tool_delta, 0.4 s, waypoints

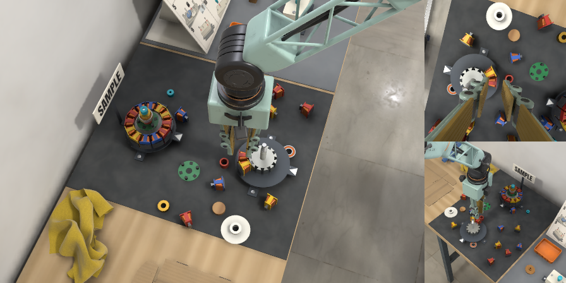R 17 1019 501, 0 100 0, -99 0 16, 30. Camera 1131, -4 89 45, 100 5 0

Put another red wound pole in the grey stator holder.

R578548501500500557500
